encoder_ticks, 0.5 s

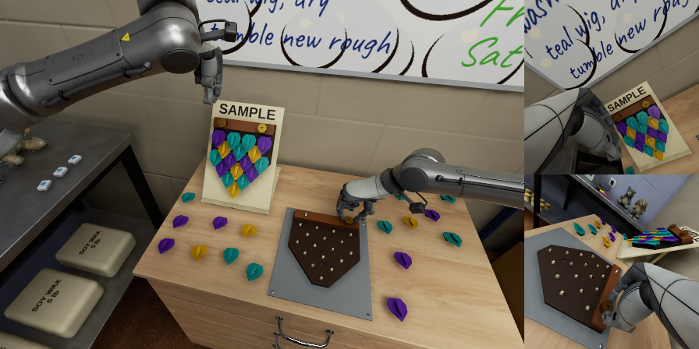R joints 61 64 -78 108 96 -39 -31, 592 -196 50, 0 0 -100, 20 98 0, 9, tips 16 33 134, 17 70 135, 7 47 80, -11 43 71. L joints 74 55 -48 119 61 -97 71, 654 161 362, 0 0 -100, -100 0 0, 5, tips 17 -35 122, 19 -66 124, 7 -47 80, -11 -44 71. Torso joints 731. Base. Camera 138 7 634, 72 7 -69, 9 -100 0
2746,2772,1165,3281,3146,1602,1694,9,16,33,134,17,70,135,7,47,80,-11,43,71,2886,2672,1499,3401,2739,943,2860,5,17,-35,122,19,-66,124,7,-47,80,-11,-44,71,731,0,0,2048

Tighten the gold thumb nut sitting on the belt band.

2700,2797,1138,3362,2771,1664,2195,0,17,47,130,19,53,131,7,48,74,-11,43,66,2887,2671,1499,3399,2739,943,2859,5,17,-35,122,19,-66,124,7,-47,81,-11,-44,71,731,0,0,2048
